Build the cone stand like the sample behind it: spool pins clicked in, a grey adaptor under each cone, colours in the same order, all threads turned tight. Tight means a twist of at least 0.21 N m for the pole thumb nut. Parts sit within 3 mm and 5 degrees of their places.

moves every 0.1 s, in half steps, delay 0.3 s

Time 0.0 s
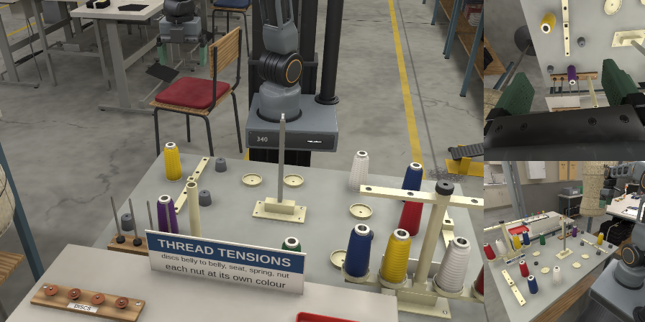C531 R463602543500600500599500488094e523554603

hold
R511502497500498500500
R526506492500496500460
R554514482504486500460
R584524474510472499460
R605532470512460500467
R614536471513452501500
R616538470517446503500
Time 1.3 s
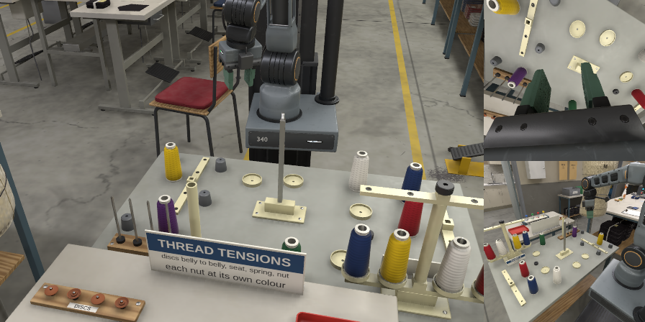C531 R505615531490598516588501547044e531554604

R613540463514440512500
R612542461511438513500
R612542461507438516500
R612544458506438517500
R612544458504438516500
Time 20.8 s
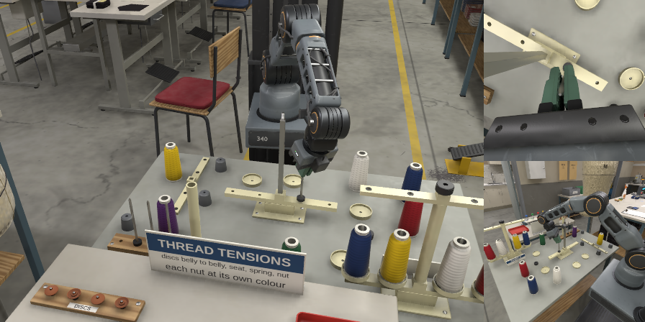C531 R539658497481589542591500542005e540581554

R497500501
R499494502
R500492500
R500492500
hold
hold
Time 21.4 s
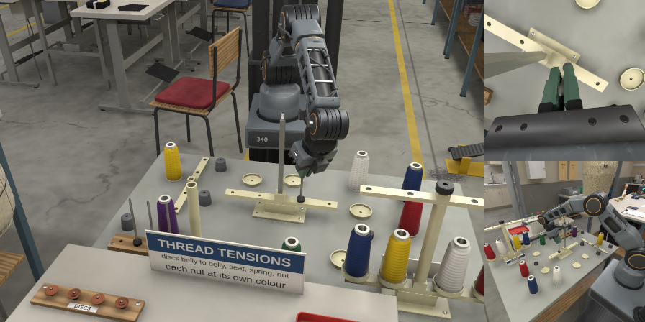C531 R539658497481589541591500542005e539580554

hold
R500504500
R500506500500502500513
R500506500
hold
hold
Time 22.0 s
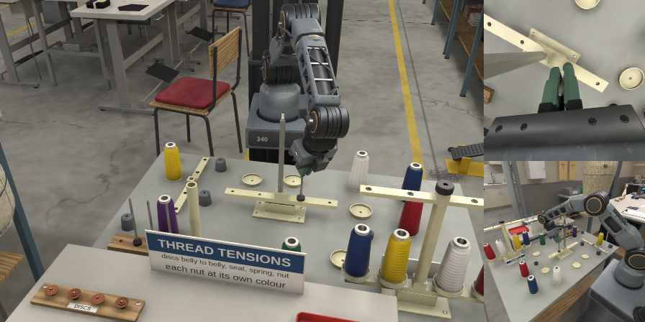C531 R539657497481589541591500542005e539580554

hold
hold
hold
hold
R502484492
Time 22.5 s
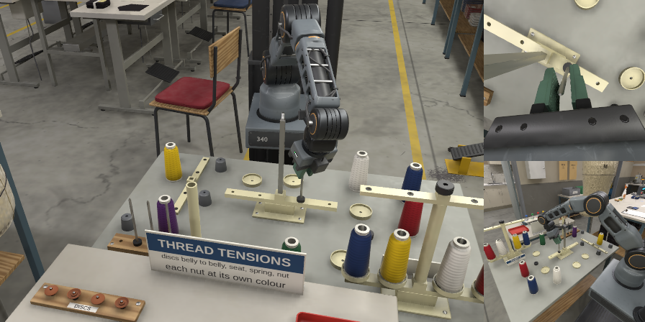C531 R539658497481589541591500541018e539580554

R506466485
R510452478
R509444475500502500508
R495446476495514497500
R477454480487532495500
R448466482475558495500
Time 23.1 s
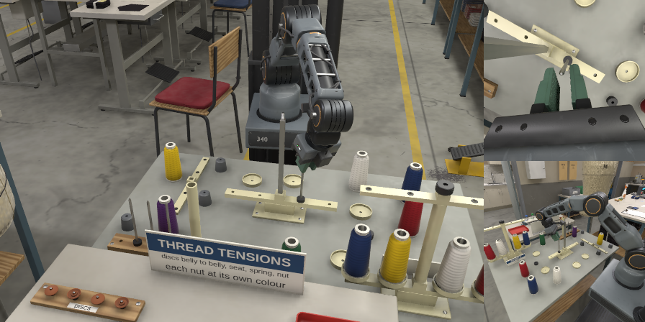C531 R541649493482589541591500541018e540581553

R426476481470580497500
R411484482472594500500
R407490481477600503500
R405494480485602505500
R404494479494602503500
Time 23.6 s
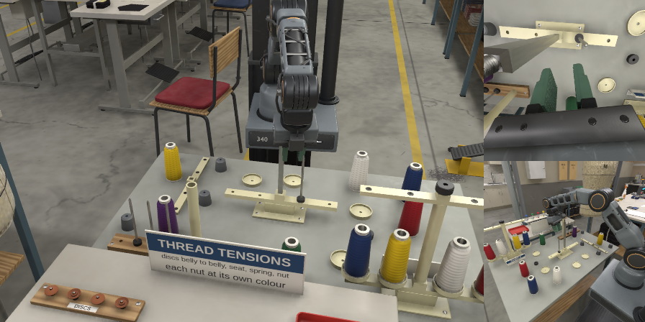C531 R526640487504597526599500483026e529576558

R403494477499602502500
R404496478501602498500
R404498478503604495500
R403500477502604492500
R403500477500602491500
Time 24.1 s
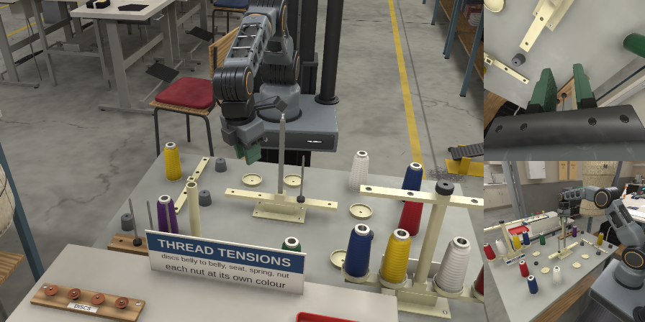C531 R500638481518598508544499410026e516578558

R403502477498602492500
R401502476496602491500
R400504473494602490500
R399508475492602491500
R399510475488602493500
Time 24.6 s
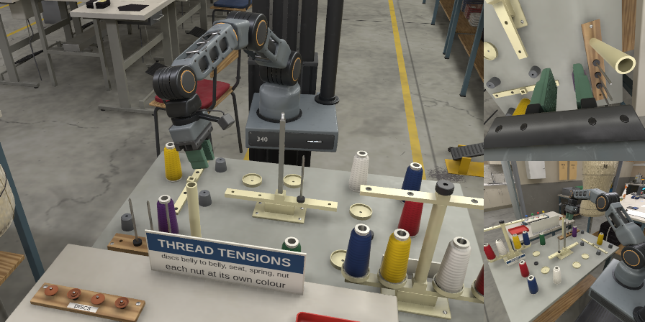C531 R474639475525596486451500413026e502587557

R398512476486602497500
R398518476486598497500
R412526480487584499500
R430534485487568502500
R459536491492542502500
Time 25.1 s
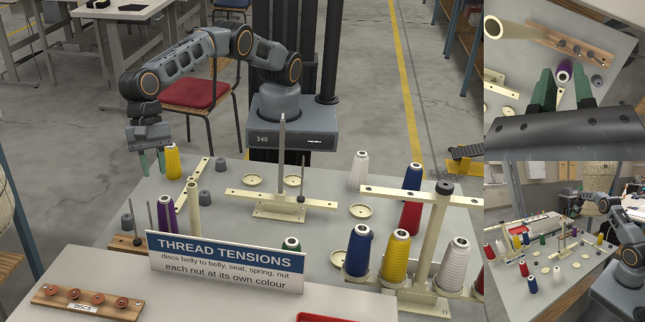C531 R447642469506592460401501488026e493593558

R481532494497520501500
R495518497
R500506500
hold
hold
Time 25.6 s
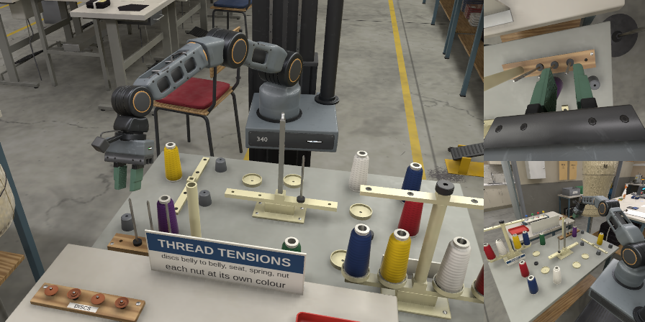C531 R436649466491589456403501523026e491597557

R501510498
R501522498
R501542498
R500556500
R500562500
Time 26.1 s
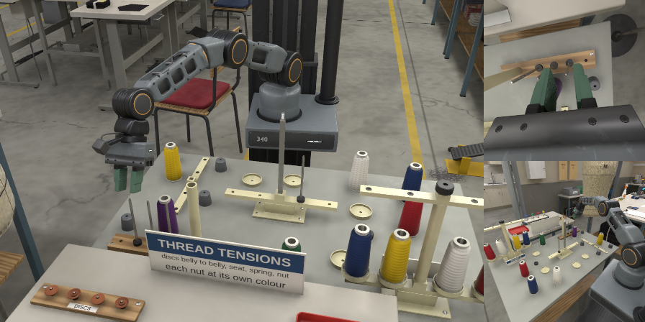C531 R436652466490589455403501523026e491597556

R500556500499500502500
R500542500
R502524501
R500512500
hold
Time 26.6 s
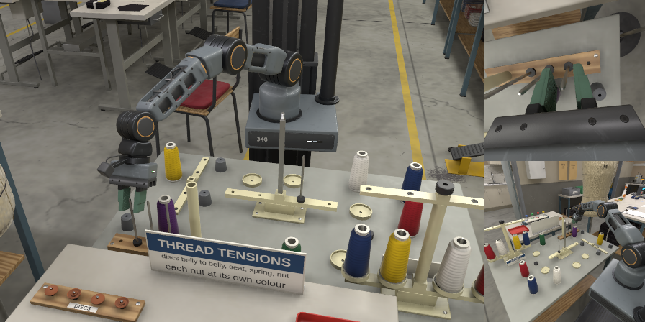C531 R436666466490589455403500522026e490601555

R500500500
R500498500500500500474
hold
hold
hold
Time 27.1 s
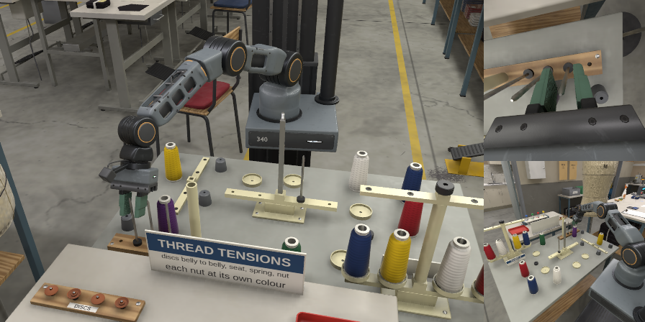C531 R436667466490589455403500522026e490601555

hold
hold
hold
hold
R500484500
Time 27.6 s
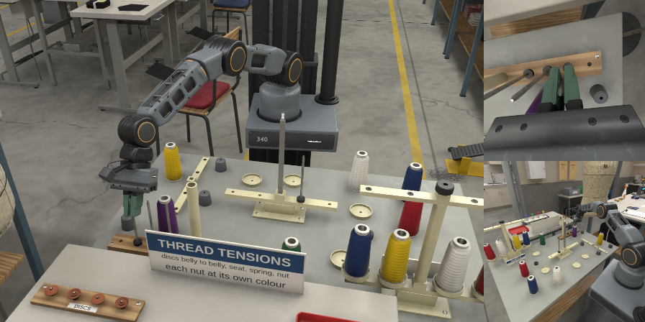C531 R436667466490589455403500522005e490601555

R501464503
R503442511503496499500
R507430527508490498500
R518430557515480497500
R535440584520470498500
R557452595517462498500
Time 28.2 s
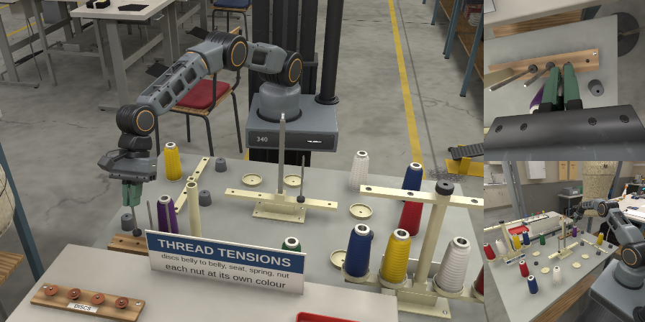C531 R437658468491590456402500520005e490598556

R578464593512458500500
R597476581505458499500
R609486567501460498500
R618494556495462497500
R622500549490462497500
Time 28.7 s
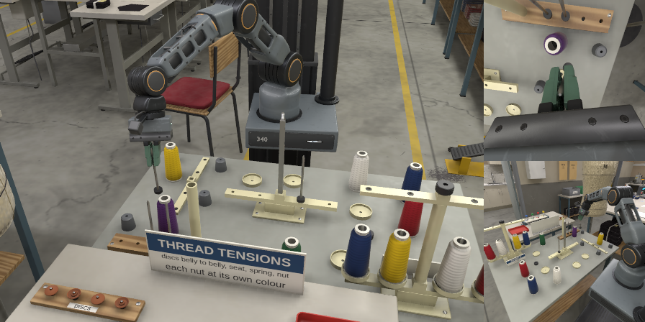C531 R453644491504594467401500486005e501573572

R621508542487464495500
R618516535488468493500
R597530528491474492500
R571542520492482493500
R538542510495490497500
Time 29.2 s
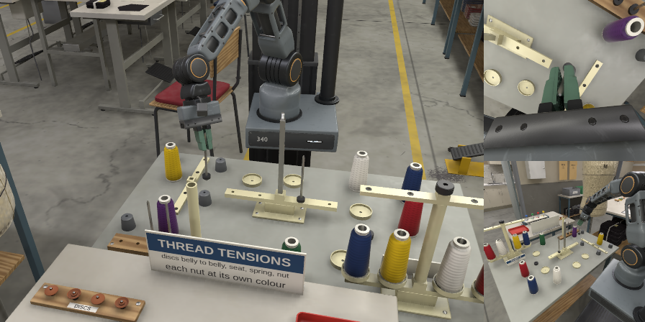C531 R485645504518591462411499455005e516560586

R516534504498496499500
R503520502
hold
R500500500
hold
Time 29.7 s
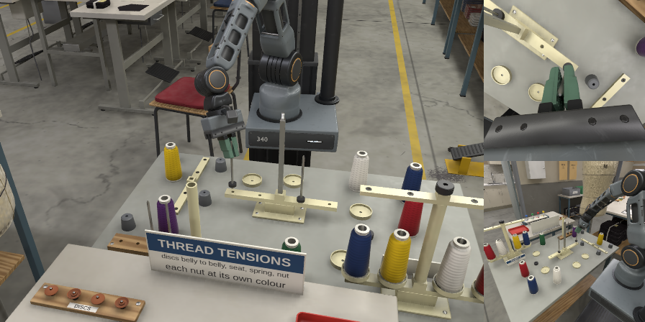C531 R494654507524589461415500447005e517560586

hold
R500504500
R500510500
R500516500
R500518500
R500518500
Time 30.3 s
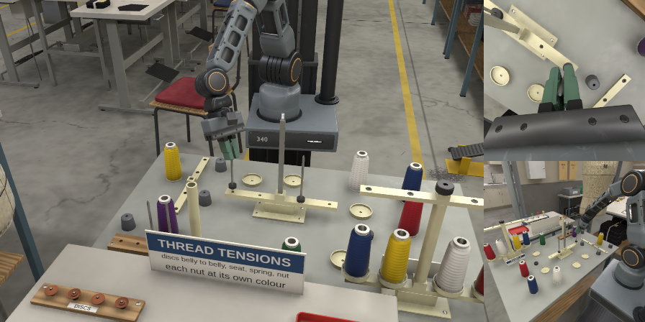C531 R494655507524589461415500447005e517560585

R502518501
R502522501
R500524500
hold
hold
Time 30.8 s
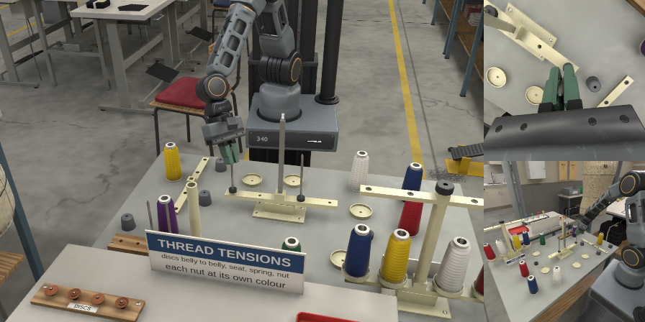C531 R494658507524589460415500447005e516561584

R502506501
R503496499
R503488499
R500484500
hold
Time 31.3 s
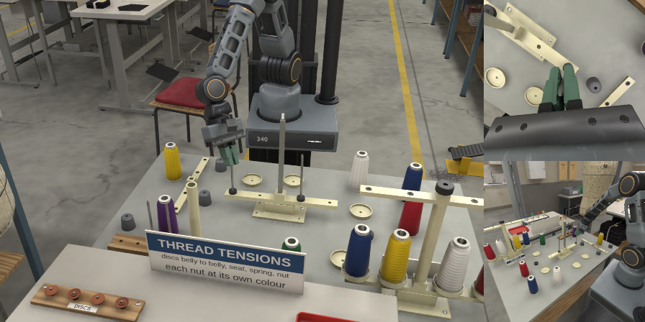C531 R494659507524589461415500447005e516561584

R500496500
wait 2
R500502500
R500506500500500500513
R500508500
hold
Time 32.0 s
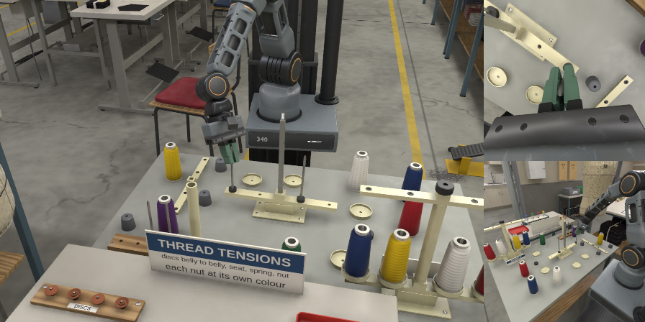C531 R494657507524589461415500447005e516560584

hold
hold
hold
hold
hold
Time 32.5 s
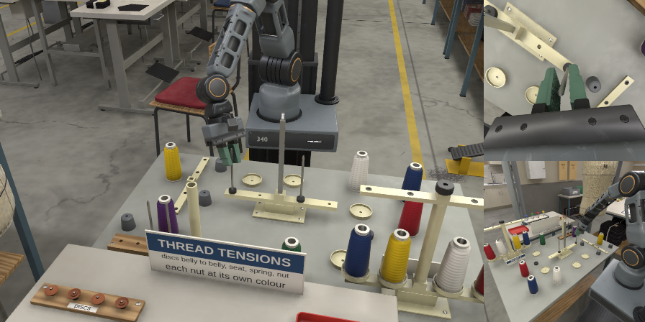C531 R494658507524589461415500447018e516561584

R496484507
R491468516
R487452523
R484442521500500500508
R475438507500504500500
R466442487500510500500
R446456458500520500500
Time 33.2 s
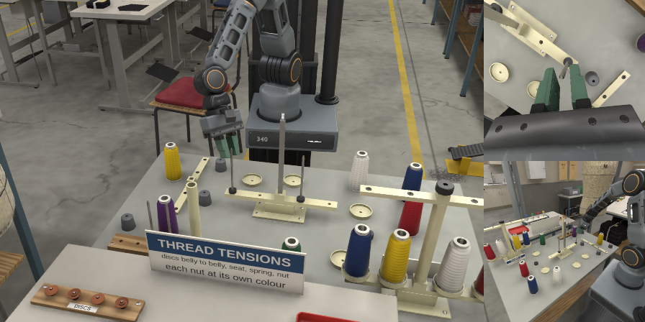C531 R493652509524589461415500447018e517559588

R428470429500530500500
R417486411501534498500
R414494405500536500500
R413500402500538500500
R416504401499538502500
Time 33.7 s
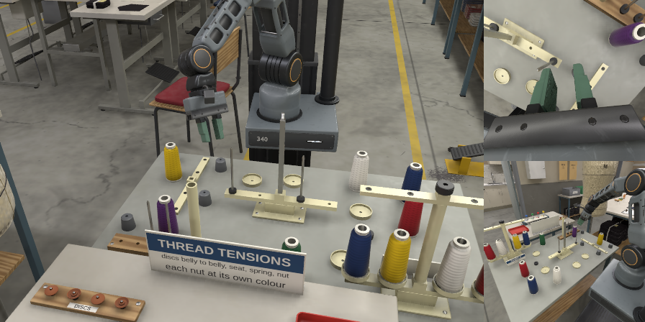C531 R479638500517589458407500463026e513562584

R418514402499536502500
R421522404499536502500
R435534421499530502500
R452544443499522502500
R473542466497512501500
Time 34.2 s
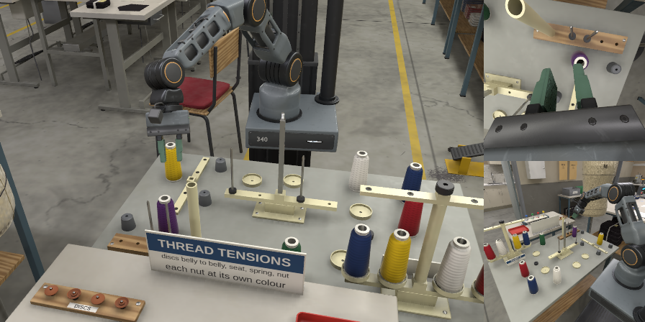C531 R456639474503589455400500495026e500580564

R488536484
R498520496499502502500
hold
R501500498500500500500
R500500500
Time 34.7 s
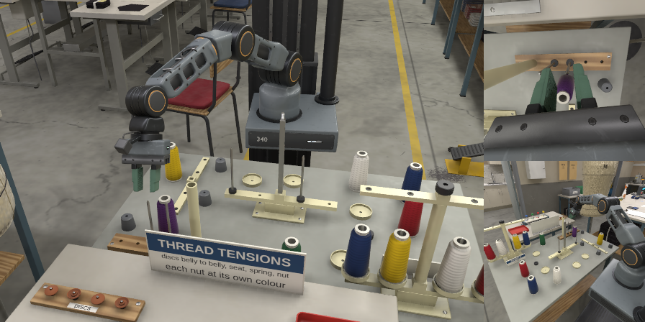C531 R447649464496589455400500509026e495592556

hold
R500510500
R500522500
R500542500
R500556500
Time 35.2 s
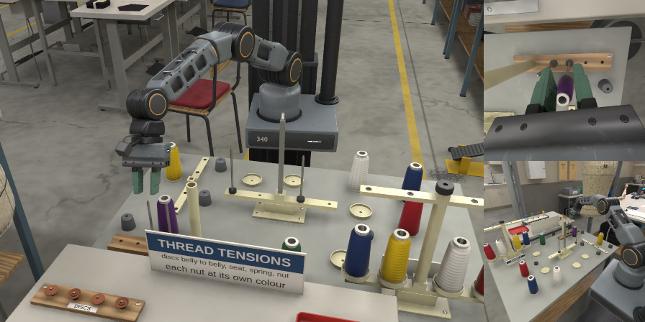C531 R447650463496589455400500509026e495592556

R500560500
R500556500
R500540500
R500524500
R500510500
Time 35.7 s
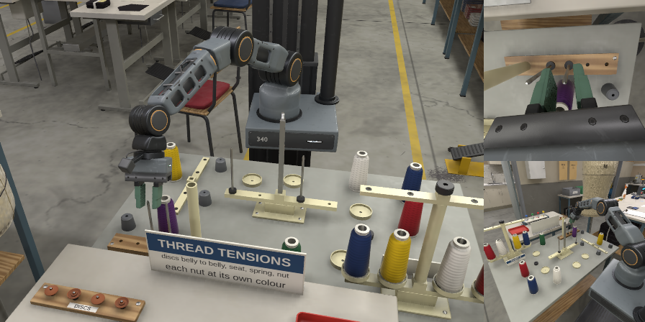C531 R447662463496589455400500509026e494596555

hold
hold
R500500500500500500474
hold
hold
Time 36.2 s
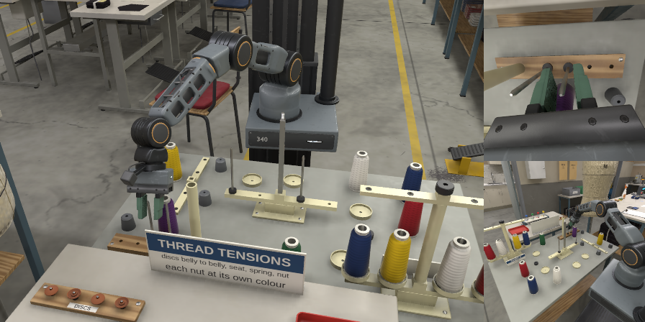C531 R447667464496589455400500509026e494598554

hold
hold
hold
hold
hold
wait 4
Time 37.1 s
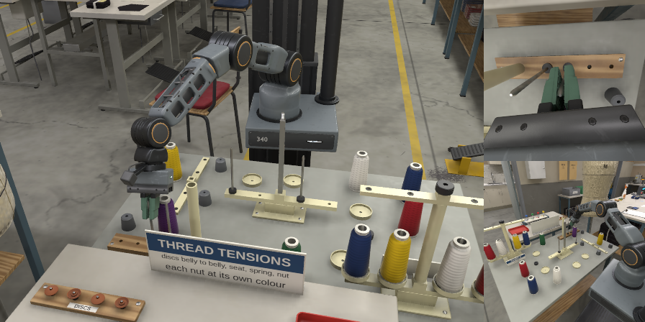C531 R447667464496589455400500509005e494598554

R500480500
R502458501
R510426506497494501500
R524406514496488500500
R547394527494478499500
R570400538494468499500
R590416549496462500500
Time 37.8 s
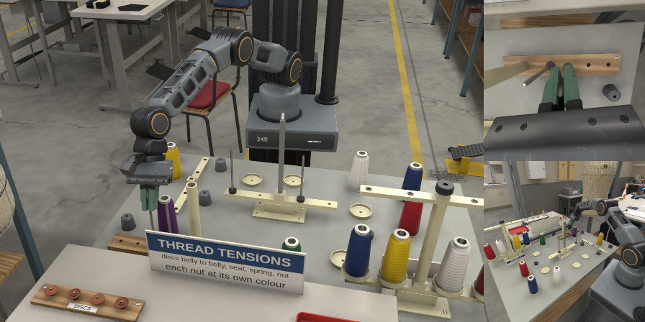C531 R449656464497588453400500507005e496590558

R602438559498458499500
R612466566503456499500
R617486569504454500500
R619506570506454501500
R619522570506454501500
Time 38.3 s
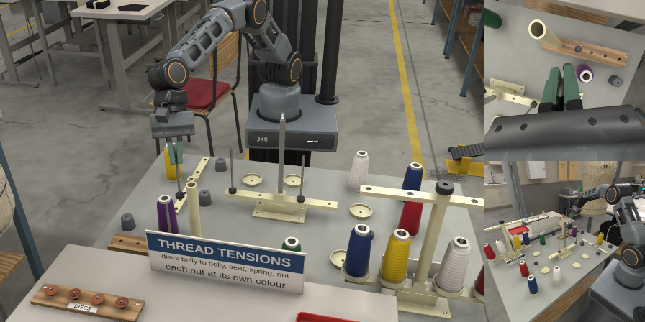C531 R470634477512586451403500475005e509568573

R614540567504456500500
R607554563504458500500
R588568552504466500500
R568574539502474501500
R538562522502484501500
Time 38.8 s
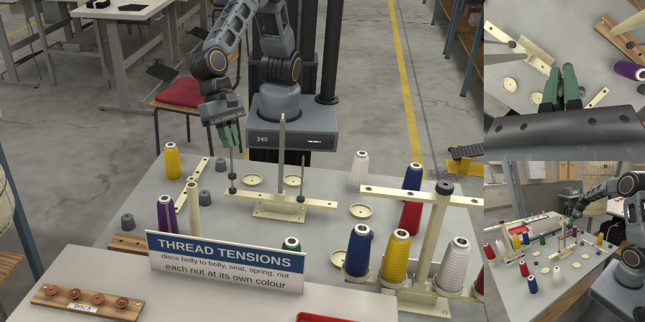C531 R501639495528588463421499439005e520559585

R515542511
R502522504
hold
R500500500
hold
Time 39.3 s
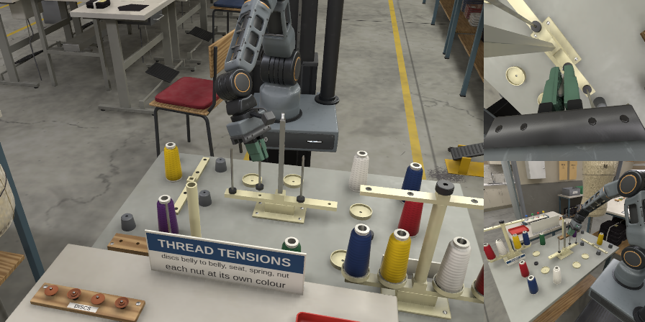C531 R513653502533589469432500427005e521560583

hold
R500504500
R500508500
R500512500
R498516499
R498518499
R500518500
